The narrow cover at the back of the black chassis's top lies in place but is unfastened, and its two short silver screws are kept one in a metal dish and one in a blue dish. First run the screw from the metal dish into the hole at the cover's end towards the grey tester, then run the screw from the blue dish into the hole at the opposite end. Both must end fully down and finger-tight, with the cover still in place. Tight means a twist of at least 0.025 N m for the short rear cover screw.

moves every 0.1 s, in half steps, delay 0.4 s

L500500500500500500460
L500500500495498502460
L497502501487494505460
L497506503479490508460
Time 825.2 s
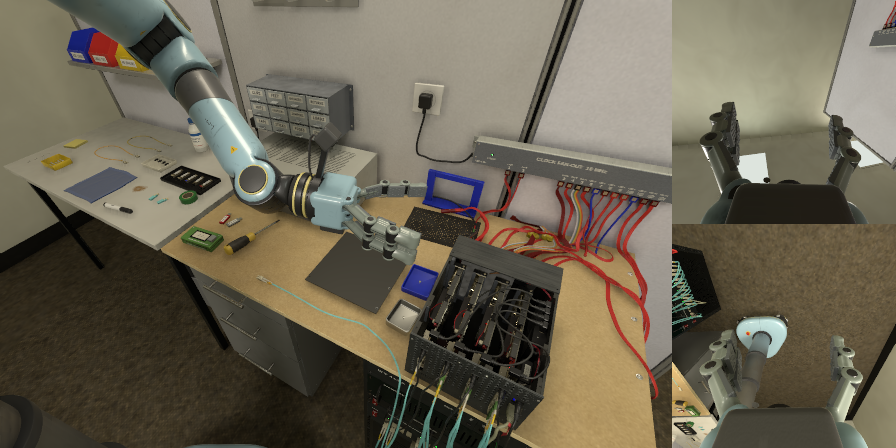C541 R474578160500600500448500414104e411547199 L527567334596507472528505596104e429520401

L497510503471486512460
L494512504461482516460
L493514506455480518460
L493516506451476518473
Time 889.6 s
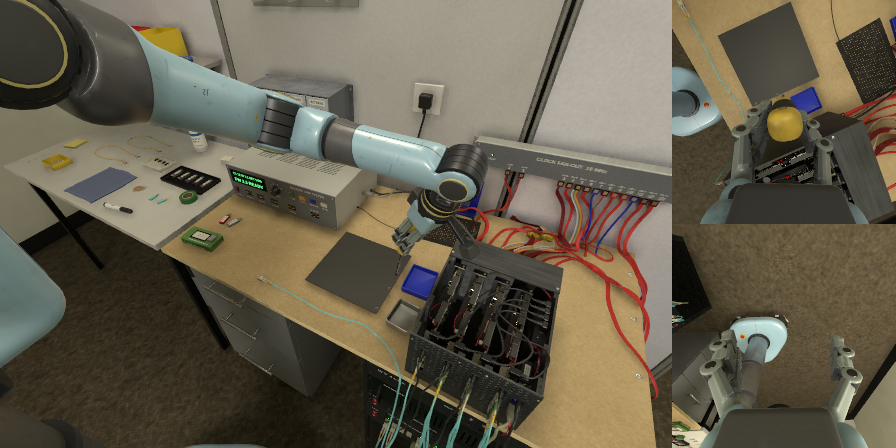C541 R473618162495600502448499414104e410579199 L535617374481593532583498556032e473554386

L503538497500500500500
L501536498
L498528499
L498518499
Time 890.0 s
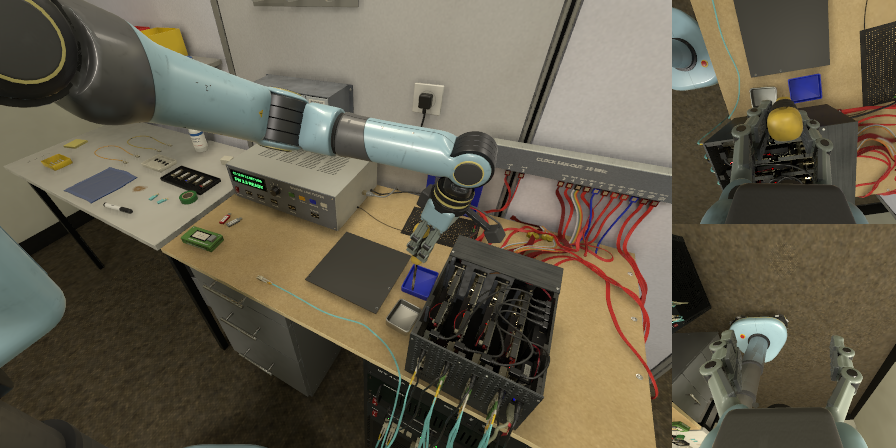C541 R473618162495600502448499414104e410579199 L540620370482597517568500573032e476552385

L500508500
hold
hold
hold
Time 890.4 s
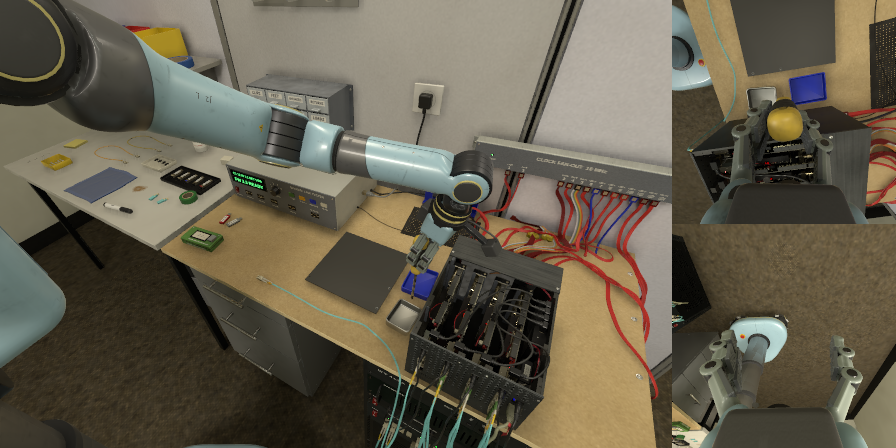C541 R473618162495600502448499414104e410579199 L541627370482597517568500573032e475558381

hold
L497502501
L499504502
L500504500
L501504498
L498504499
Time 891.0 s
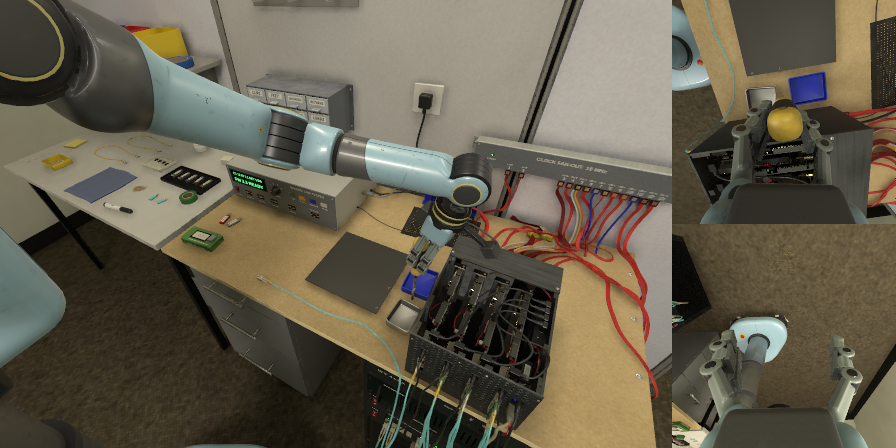C541 R473618162495600503448499414104e410579199 L541627370482597517569500573032e475559380

L498504499
L500504500
L500504500
L499504502
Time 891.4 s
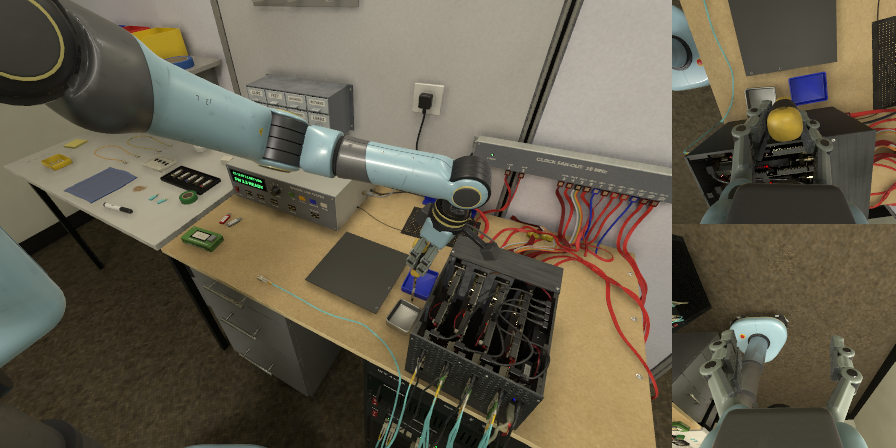C541 R473618162495600503448499414104e410579199 L541629370482597517568500573032e475559380

L499506502
L500498500
hold
hold
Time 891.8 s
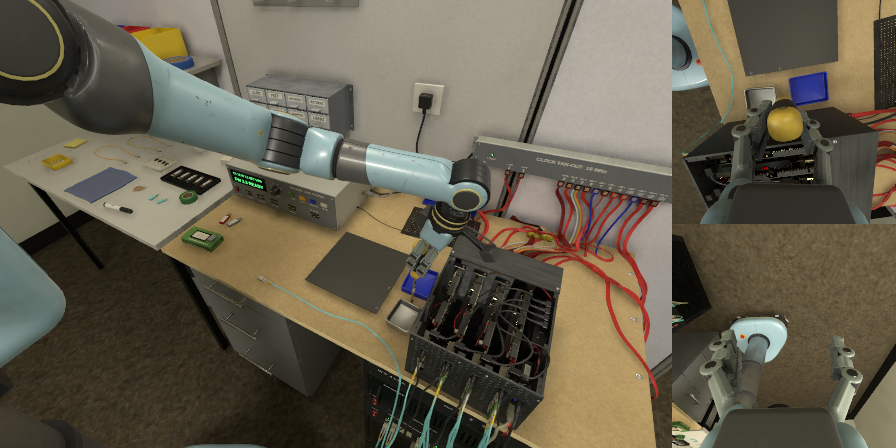C541 R473618161495600503448499414104e410579199 L541630370482597517569500573032e475560379

hold
hold
hold
L497504501498498499500
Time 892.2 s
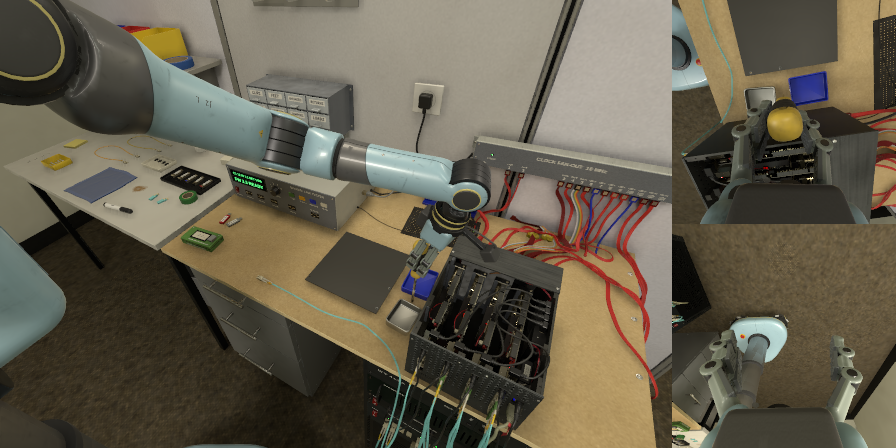C541 R473618162495600503448499414104e410579199 L541630370482597517569500573032e475560379

L497506501499498497500
L499506502496498494500
L500506500491500490500
L503506499487500486500
L502504501484500482500
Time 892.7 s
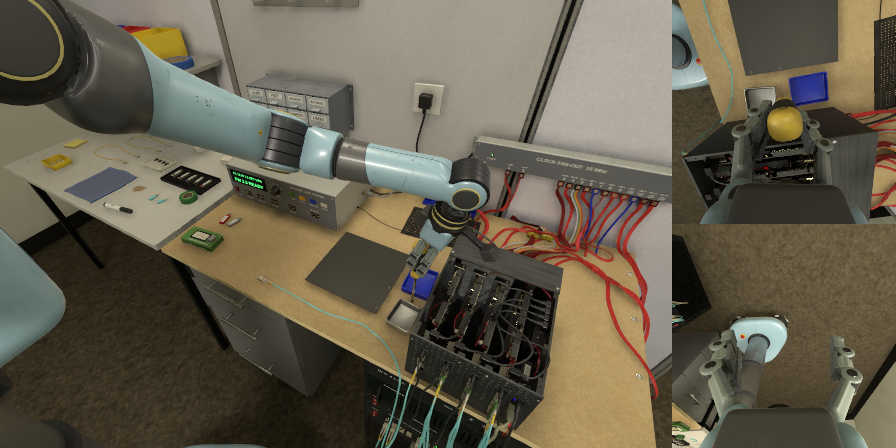C541 R473618161495600503448499414104e410579199 L541630370482597516568500573032e475560379

L502504501484500482500
L500504500487500486500
L501504498488500486500
L501504498490500487500
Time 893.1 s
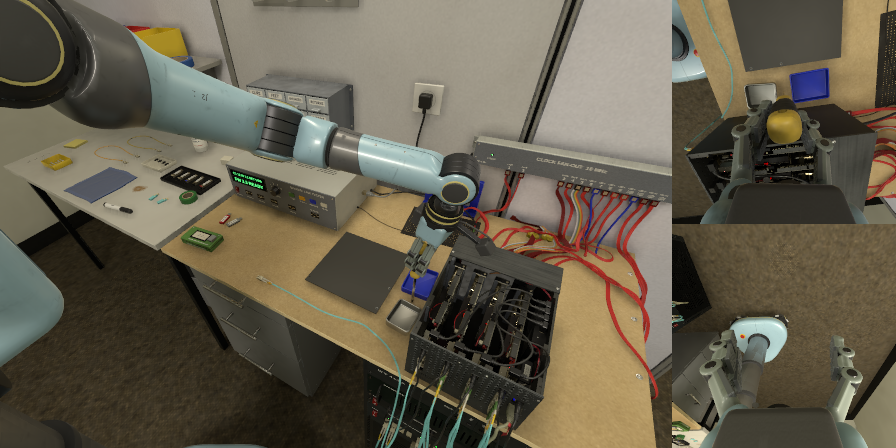C541 R472618161495600503448500414104e410579199 L540630370488599510568500574032e473557384

hold
L503504499
L503500499
L503490499
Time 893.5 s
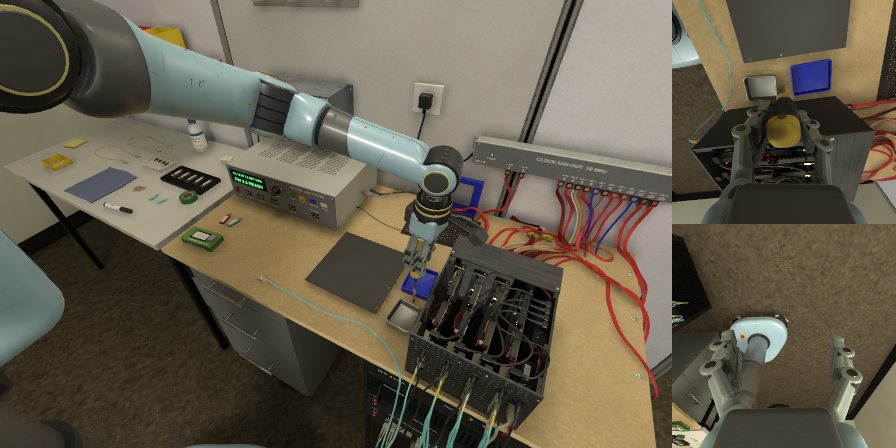C541 R472618161495600503448500414104e410579199 L540629370498600502568500574032e470548392

L500472500
L499454502498500499500
L499440502
L499434502
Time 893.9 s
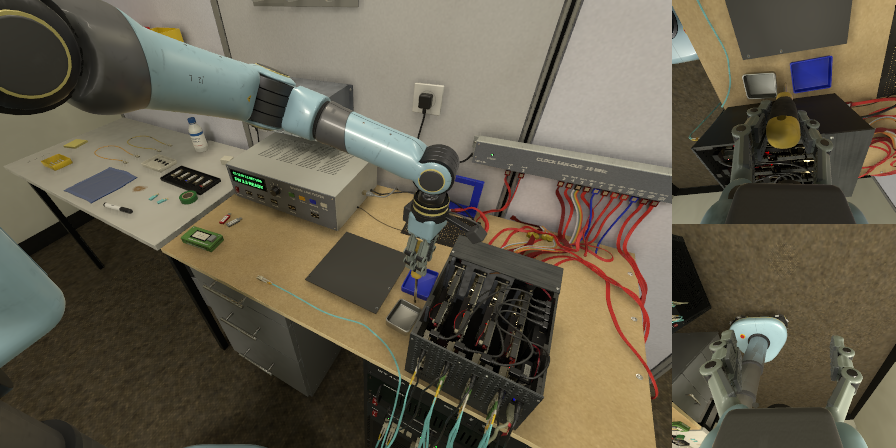C541 R473618161495600503448499414104e410579199 L541629370500600500568500574031e469546394

L497450497
L498476495
hold
hold
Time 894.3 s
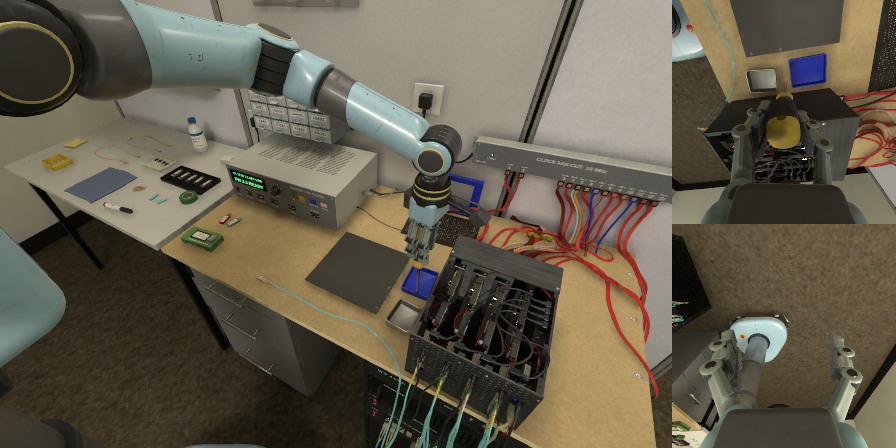C541 R473617162495600503448499414104e410579199 L541619371501600499567500574031e472532398

hold
hold
hold
L499498502
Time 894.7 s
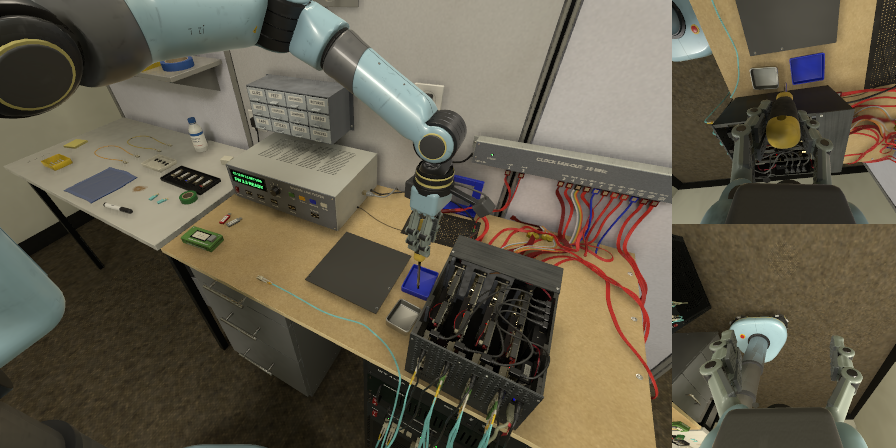C541 R473618161495600503448499414104e410579199 L541615370501600499567500574031e479515398

hold
hold
hold
R500494500 L498494499e500494500
R500484500e500484500 L498482499e500482500
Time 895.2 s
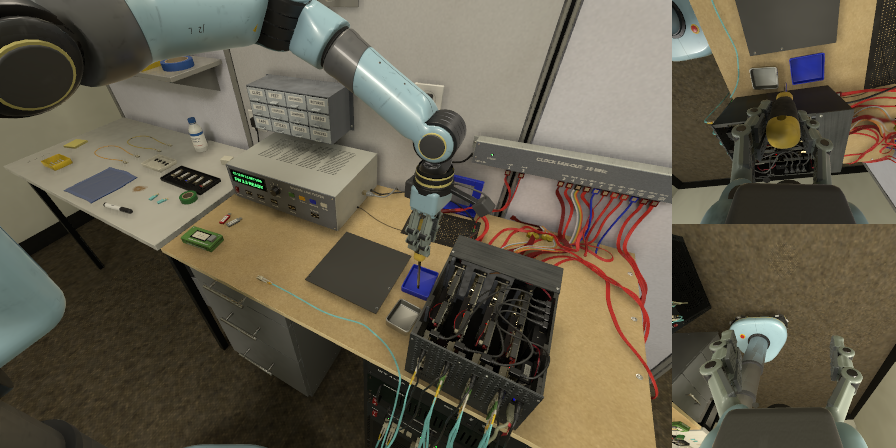C541 R473618162495600502448499414104e410579199 L541615370501600499567500574031e479514398

R500468500e500470500 L500468500e497472501
R498456499e500460500 L499454502e505452498
R498446499e501454498 L497444501e509440495
R498444499e501452498 L497442501e506442496
R500450500e500454500 L497448501e503450499
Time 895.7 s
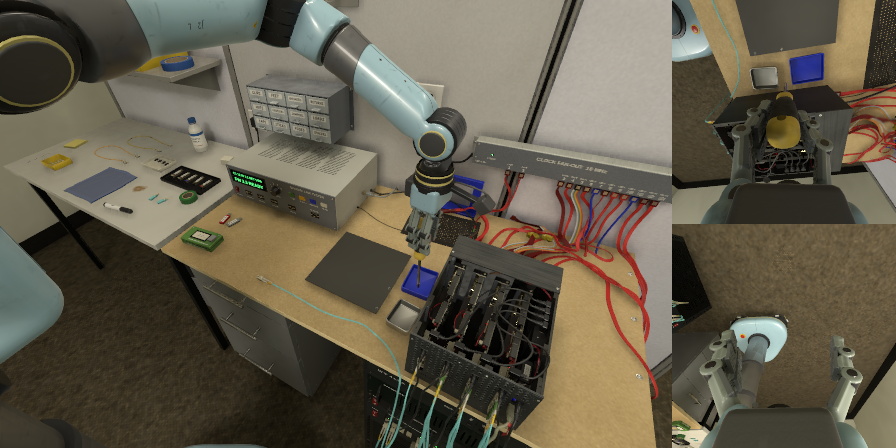C541 R473616162495600503448499414104e410578199 L541613370501600499567500574031e479512398

R500454500e500456500 L497452501e500454500
R499456502e500456500 L497454501e500456500
R498456499e500456500 L497454501e499458502
R498456499e500456500 L497454501e500456500
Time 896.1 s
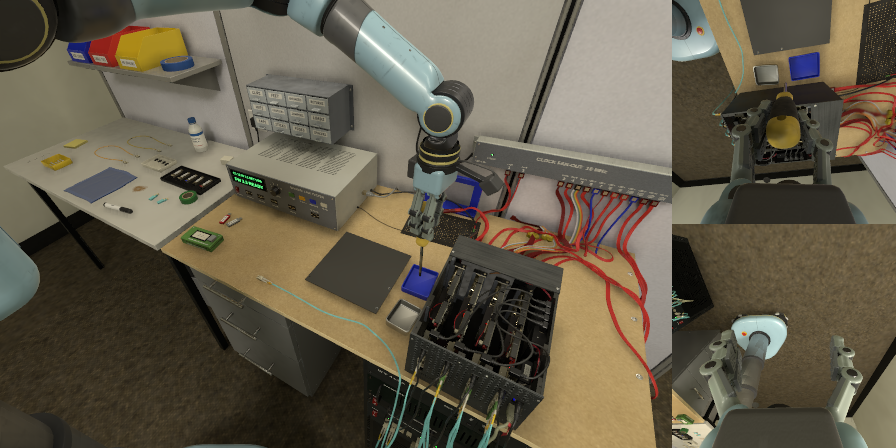C541 R473605161495600502448499414104e410568199 L541602370500600500567500574031e480501398

R500460500e499456502 L497458501e494466504
R500472500e497462501 L498468499e478504510
Le481518509
R497496501
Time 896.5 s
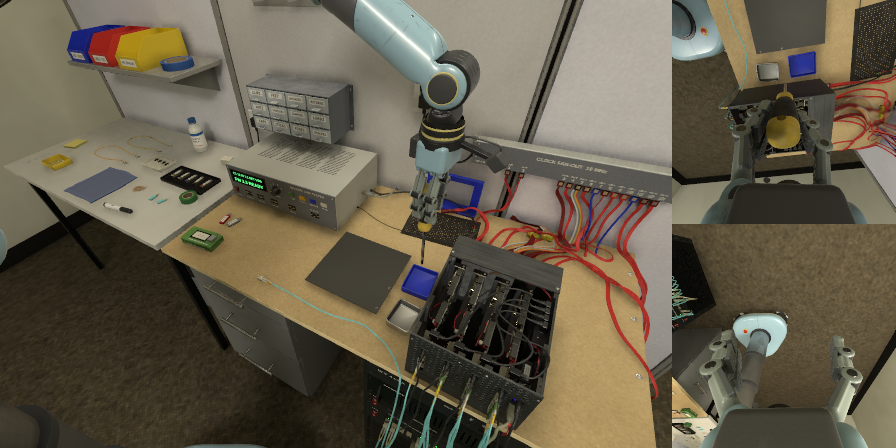C541 R473595162495600502448499414104e410558199 L541592370500600500567500574031e480491398

L500500500
hold
hold
L519496510500498500500
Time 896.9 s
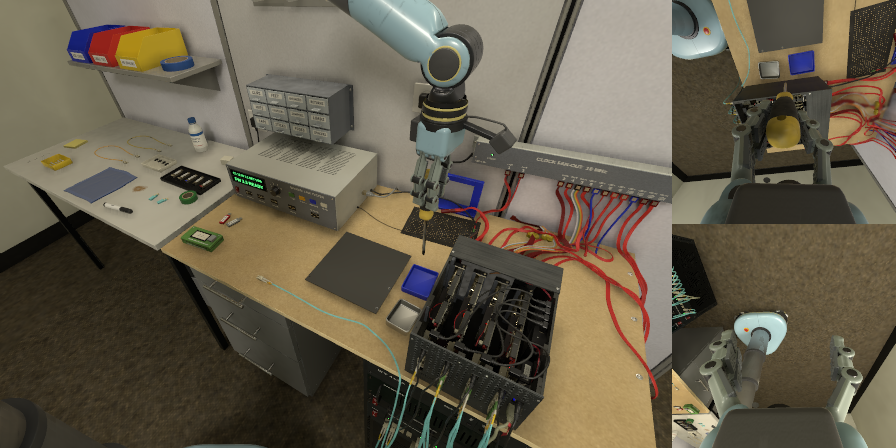C541 R473589161495600503448499414104e410550199 L541586370501600499568500574031e477489399

L542498518502494501500
L551504517502492501500
L556506515502492501500
L555506515500492500500
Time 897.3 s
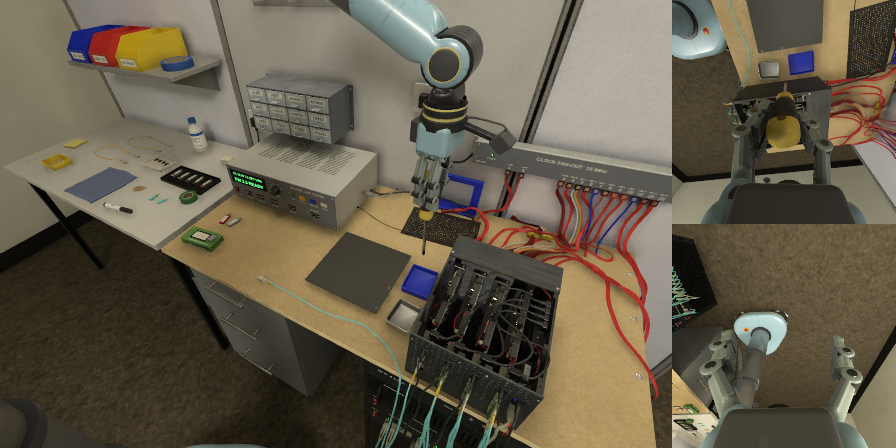C541 R473589161495600503448499414104e410551199 L541586370501600499567500574031e477489399

L545504511501492498500
L535504509
L525502507503496499500
L517500505
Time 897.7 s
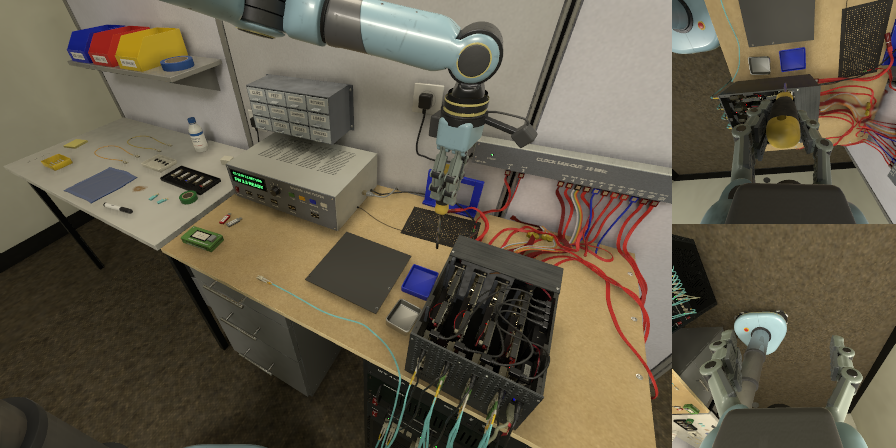C541 R473589162495600502448499414104e410551199 L551587375500600500564501577031e475512393

hold
hold
hold
L498500499
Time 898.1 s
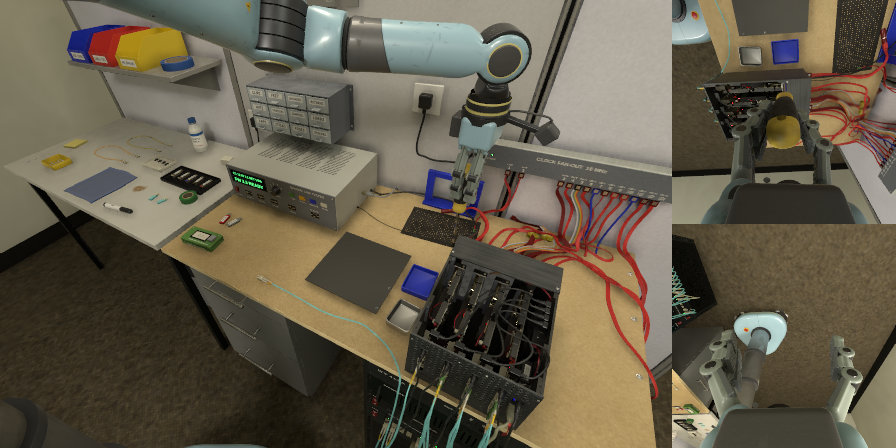C541 R473589162495600502448499414104e410551199 L559588376500600500561500580031e480520384

L498504499
L498506499
L498506499
L497504501
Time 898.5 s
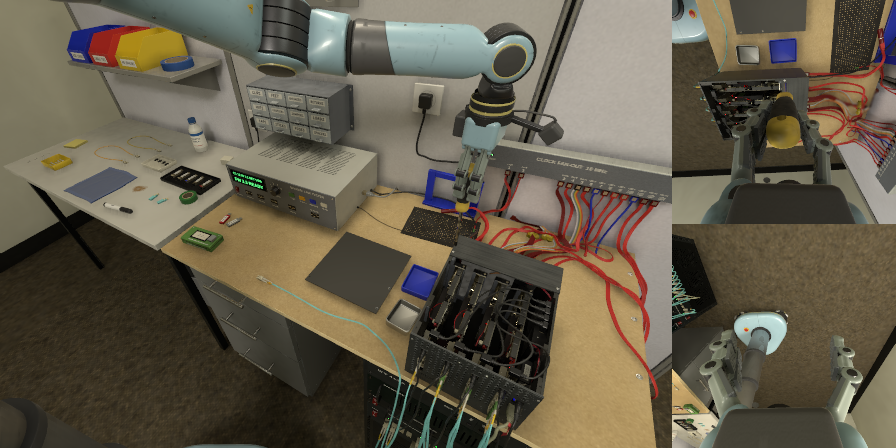C541 R473589162495600503448499414104e410551199 L560588377500600500560500580031e481521383

L496504500
L496506500
L498504499
L500502500
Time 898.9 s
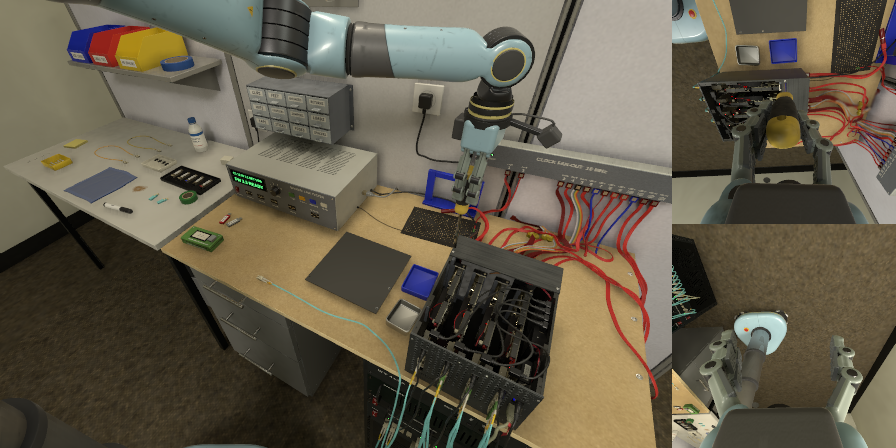C541 R473589162495600503448499414104e410551199 L560589377500600500560500580031e481521383

hold
L500502500
hold
L498502499
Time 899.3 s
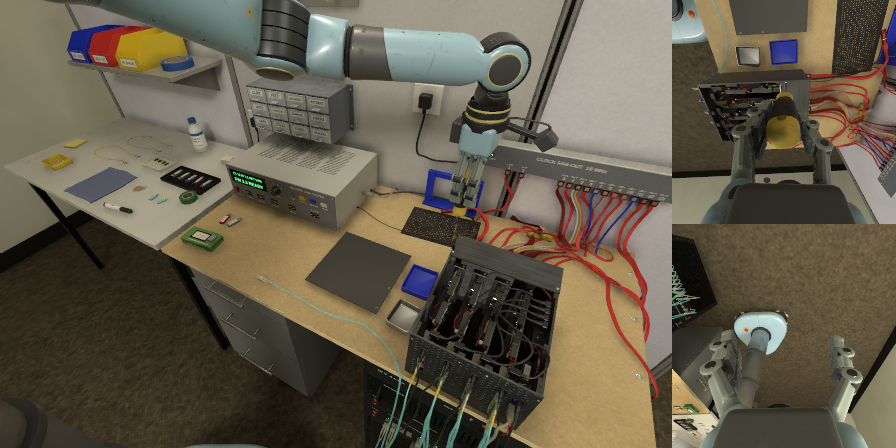C541 R473589162495600503448499414104e410551199 L559591377500600500560500580031e481522383

hold
L500502500
L500502500
L500498500
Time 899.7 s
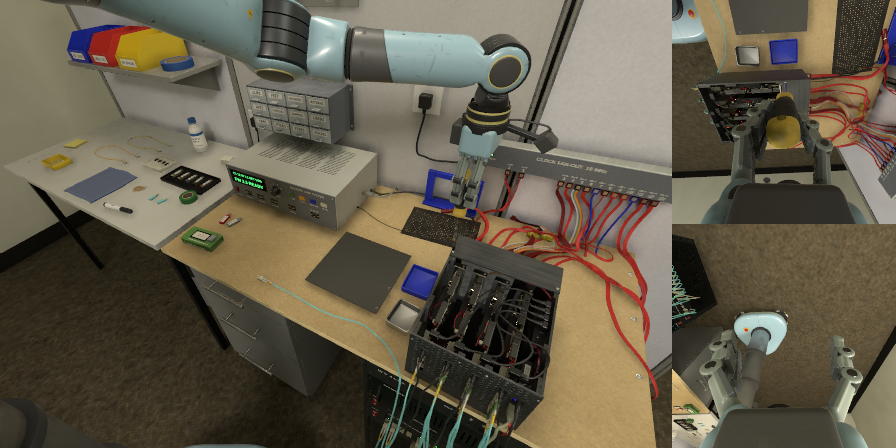C541 R473589162495600503448499414104e410551199 L559591377500600500560500580031e481522382

hold
hold
hold
hold
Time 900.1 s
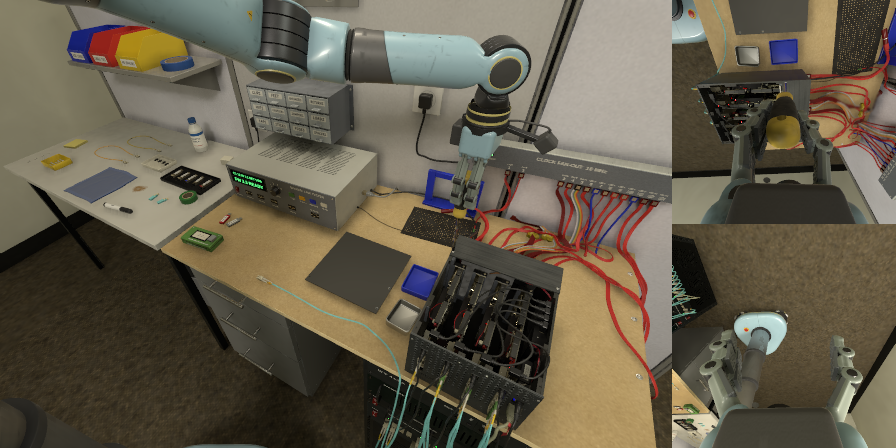C541 R473589161495600503448499414104e410551199 L559592377500600500560500580031e481523382

hold
L498504499
L498510499500508500500
L496510500500546500500
L494512499500588500500
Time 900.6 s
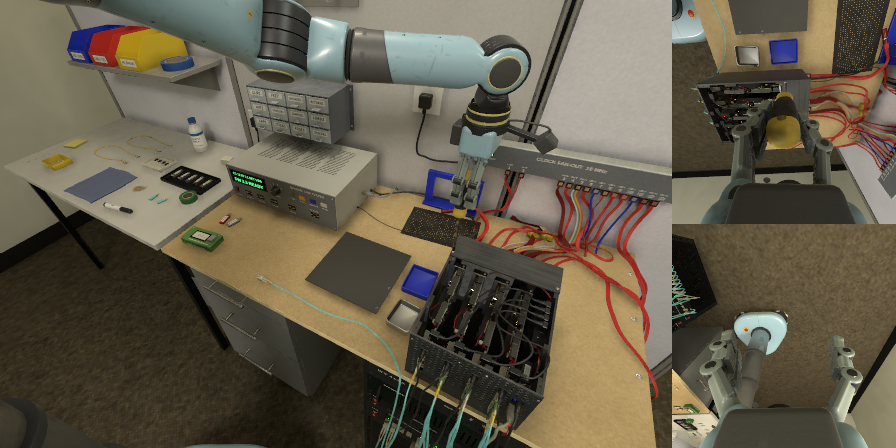C541 R473589161495600503448499414104e410551199 L559592377500600500560500580031e481522382

L497512503499610502500
L496510505499616502500
L494512504500616500500
L495512502502616501500
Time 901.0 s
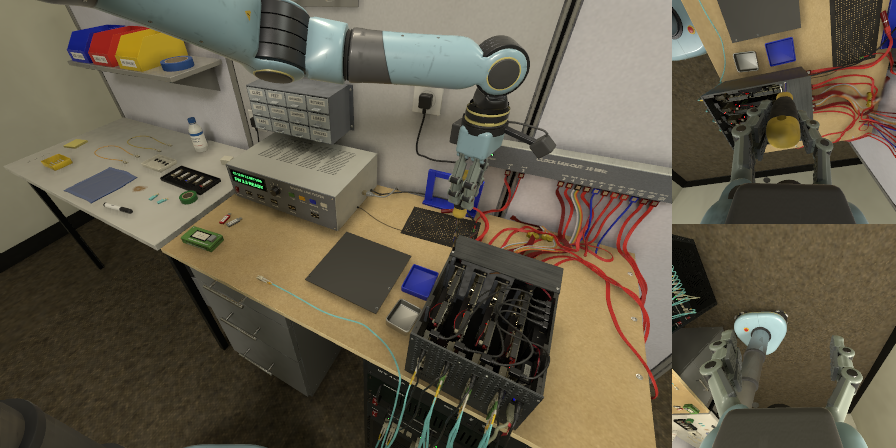C541 R472589161495600503448500414104e410551199 L559592376501600501577499564031e481523382

L495510502502614501500
L498510504501614503500
L497510507499616502500
L499510506499616502500
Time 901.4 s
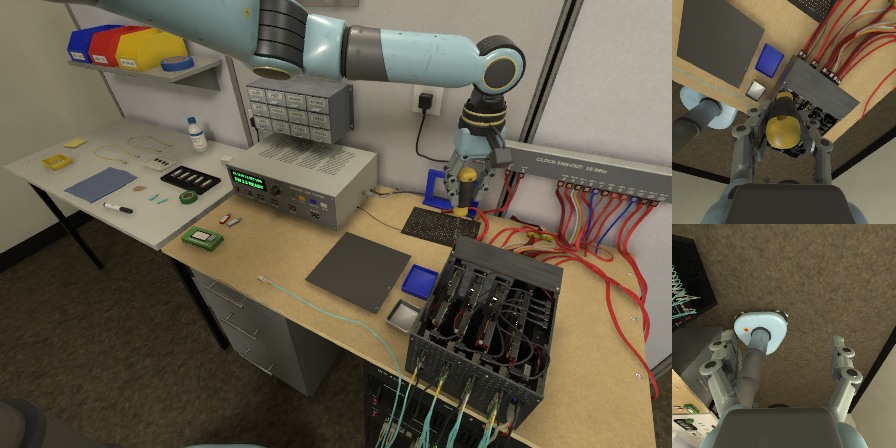C541 R472589161495600503448500414104e410551199 L558592377501600500599499485031e480522384

L498510504502616501500
L498510504502614501500
L503510503501614503500
L503510503501616503500
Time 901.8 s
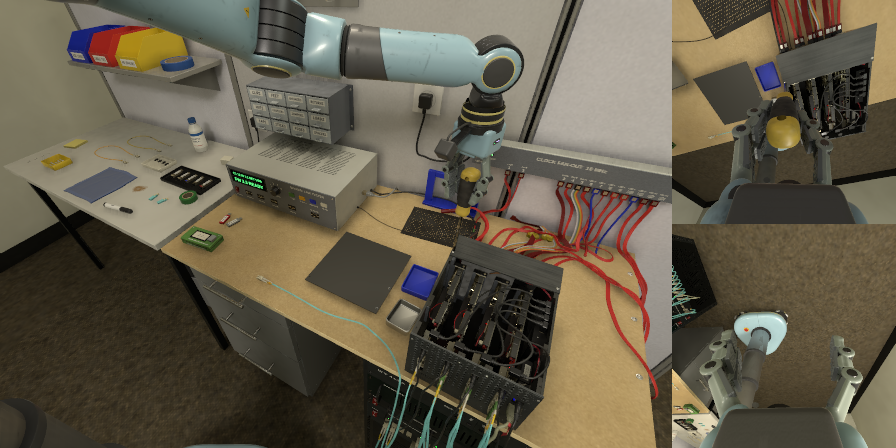C541 R473589161495600503448500414104e410551199 L558592378501600500555499416031e480521384

L502510501502616501500
L501510503500616500500
L502510501502614501500
L503510499502614501500
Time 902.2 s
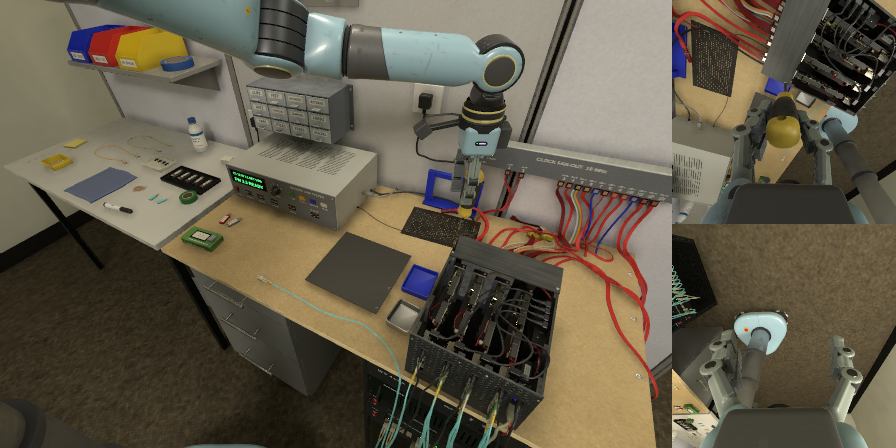C541 R472589161495600503448500414104e410551199 L559592379500600500474500403031e480521383

L501510498502616501500
L502510496502616501500
L502510496502616501500
L498510499500614500500
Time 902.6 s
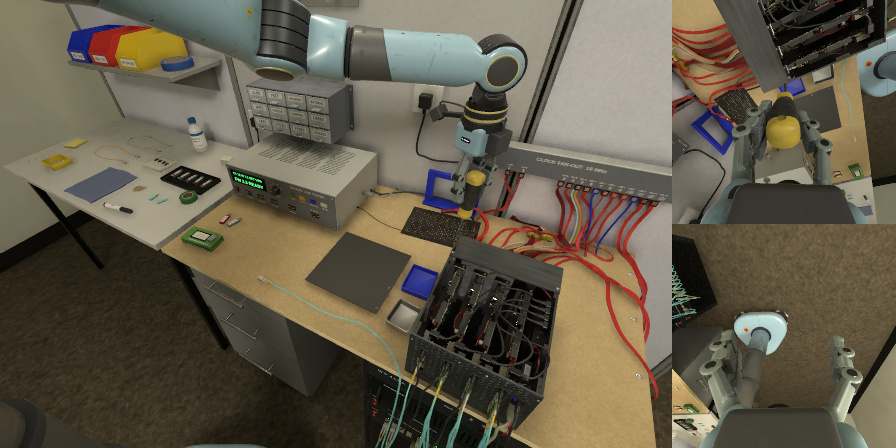C541 R472589161495600503448500414104e410551199 L560592379500600500410500456031e481522382

L498510499500614500500
L498510495502616501500
L498510495502616501500
L497510497502608501500
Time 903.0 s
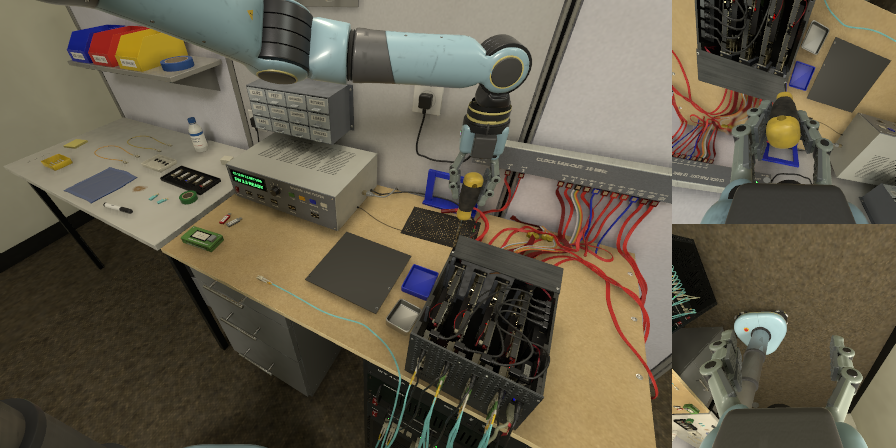C541 R472589161495600503448500414104e410551199 L560592378500600500407500538031e482523381

L500510500499568502500
L499510502499526502500
hold
hold
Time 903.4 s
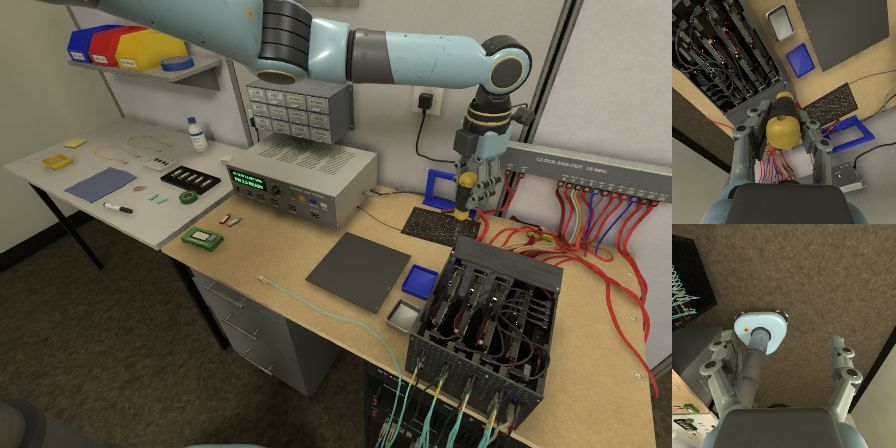C541 R472589161495600503448500414104e410551199 L560592377500600500466500594031e482523381

L497502501
L497494501500492500500
L499486502500452500500
L501480503500408500500
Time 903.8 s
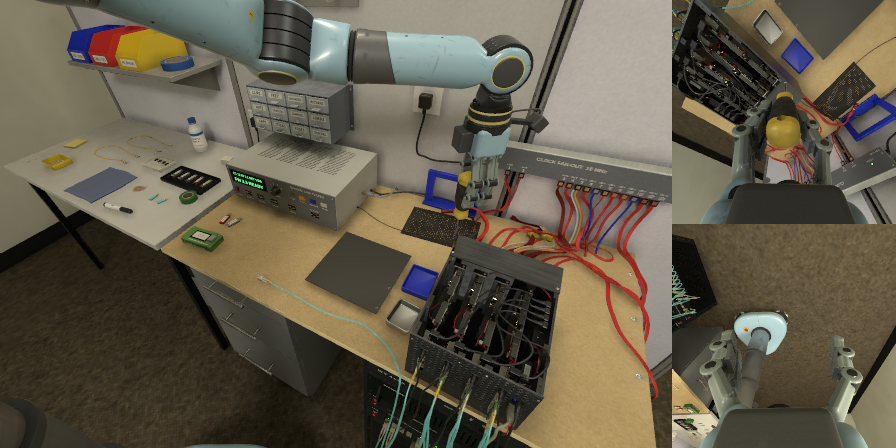C541 R472589161495600503448500414104e410551199 L560592377500600500486500599031e482523381

L499484502500386500500
L498492504500382500500
L498498504500382500500
L499500508497382501500
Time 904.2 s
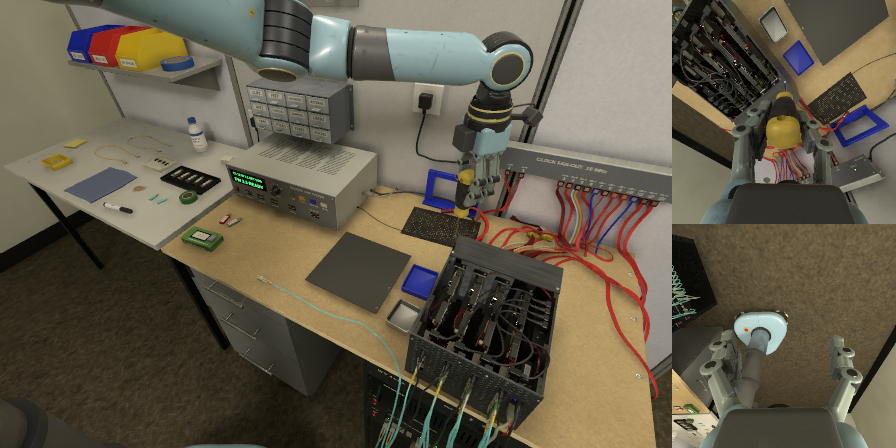C541 R473589162495600502448499414104e410551199 L560590377500600500463500593031e481522382

L494500504498382499500
L495498502500382500500
L493498501500384500500
L497498503497382501500
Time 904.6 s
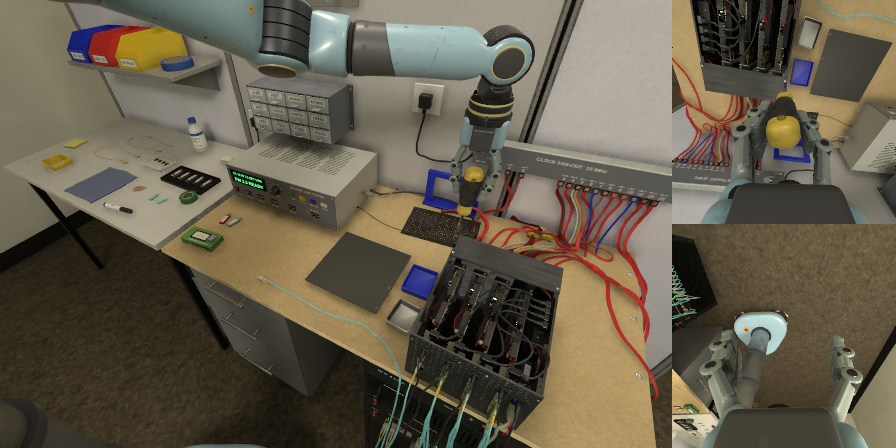C541 R473589162495600503448499414104e410551199 L560589378500600500405500531031e481521383

L493500501498382499500
L494500498500382500500
L496498498499382502500
L496496498497382501500
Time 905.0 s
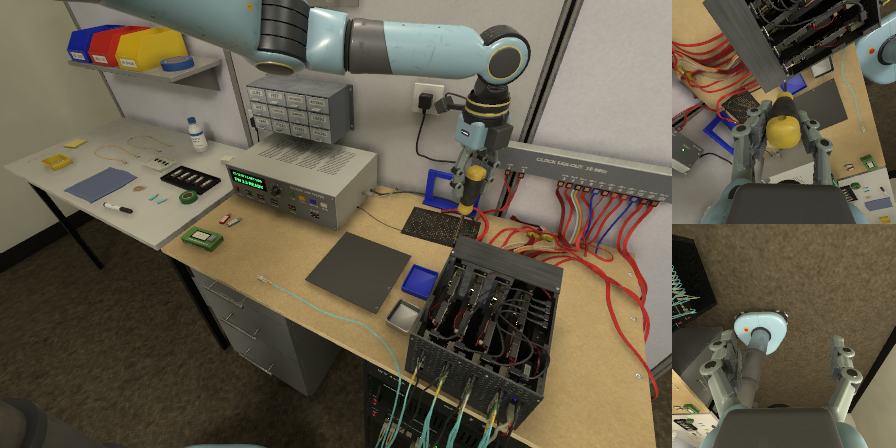C541 R473589161495600503448499414104e410551199 L559589379500600500415500448031e481520384

L494498498498382499500
L496500494500382500500
L497498492500382500500
L499498493500382500500
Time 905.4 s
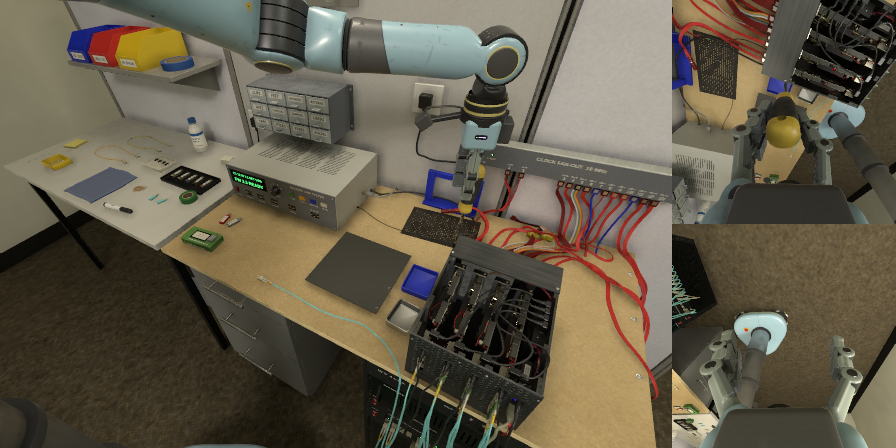C541 R473589162495600503448499414104e410551199 L558589379499600500486500401031e480520385

L499498497498382499500
L500500496498380499500
L501500498498380499500
L504498495500382500500
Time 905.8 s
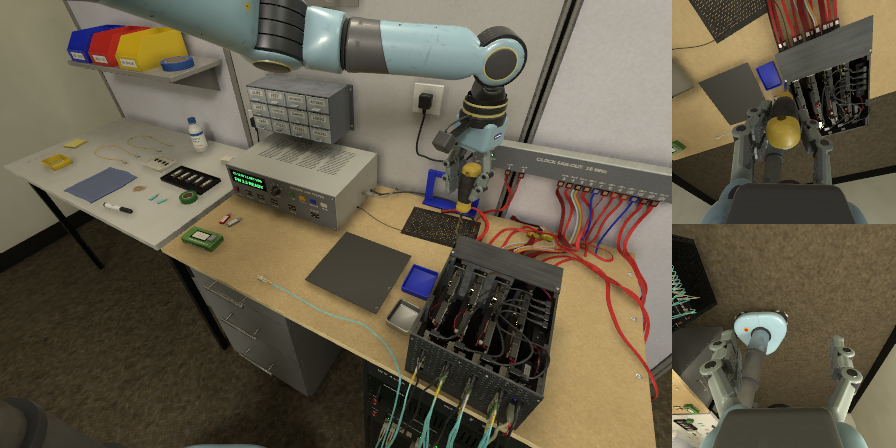C541 R473589162495600502448499414104e410551199 L558589378500600500567500426031e480520385

L504498495500382500500
L506498496500382500500
L504500502498382499500
L503498503498390499500
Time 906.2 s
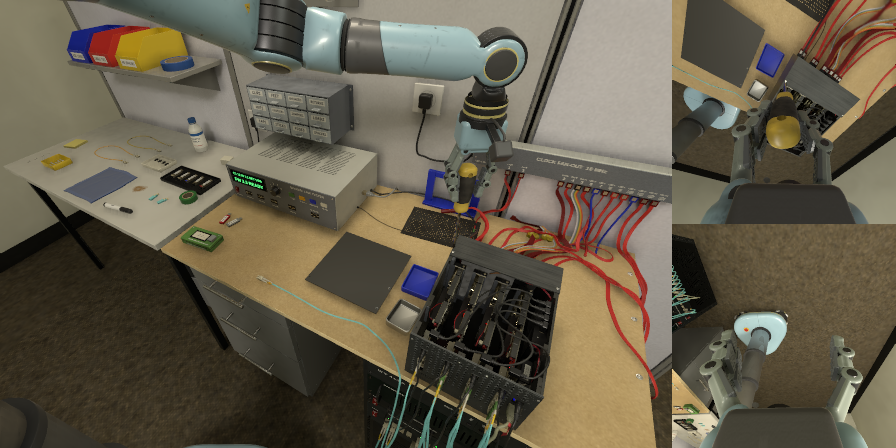C541 R473589162495600502448499414104e410551199 L558589377500600500600500505031e480520385

L502498501500430500500
hold
L500500500500496500500
hold
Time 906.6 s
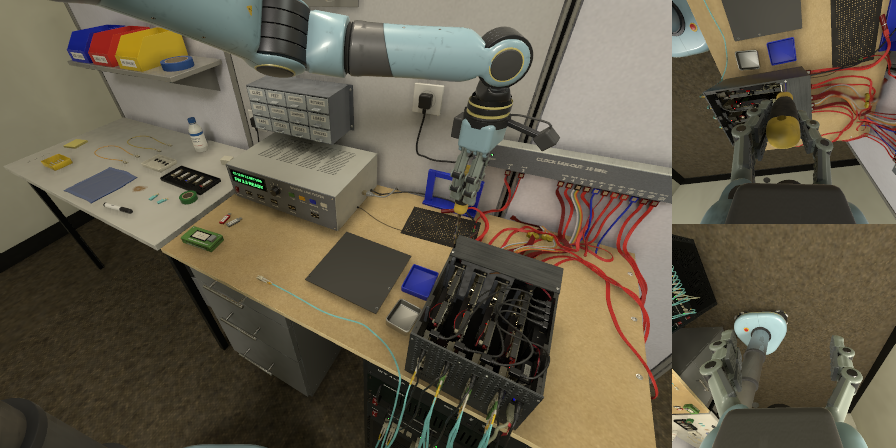C541 R473589161495600503448499414104e410551199 L559589377500600500561500579031e481521383

L497498501
hold
hold
hold
